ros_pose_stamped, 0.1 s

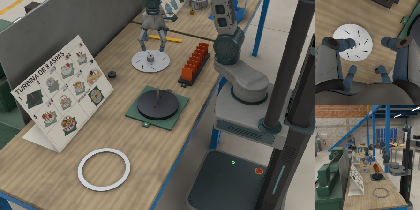R 550 -82 162, -1 1 -100, 44 90 0, 92, tips 0 -53 158, 58 0 158, 0 58 158, -58 0 158. Base. Camera -61 1186 1070, 31 -66 -68, -91 -42 -1
pose: {position: {x: 0.5498, y: -0.0820, z: 0.1617}, orientation: {x: -0.226, y: -0.974, z: -0.002, w: 0.005}}
gripper: {position: 0.0921}
thumb: {thumb_x: 0.0000, thumb_y: -0.0534, thumb_z: 0.1577}
index: {index_x: 0.0577, index_y: 0.0000, index_z: 0.1578}
middle: {middle_x: 0.0000, middle_y: 0.0577, middle_z: 0.1578}
ring: {ring_x: -0.0576, ring_y: 0.0000, ring_z: 0.1578}
base: {forward: 0.0000, left: 0.0000, turn_left: 0.000}

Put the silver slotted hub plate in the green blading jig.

pose: {position: {x: 0.5857, y: -0.1262, z: 0.1486}, orientation: {x: -0.227, y: -0.974, z: 0.000, w: -0.001}}
gripper: {position: 0.0712}
thumb: {thumb_x: 0.0000, thumb_y: -0.0414, thumb_z: 0.1577}
index: {index_x: 0.0457, index_y: 0.0000, index_z: 0.1578}
middle: {middle_x: 0.0000, middle_y: 0.0457, middle_z: 0.1578}
ring: {ring_x: -0.0456, ring_y: 0.0000, ring_z: 0.1578}
base: {forward: 0.0001, left: 0.0000, turn_left: 0.000}
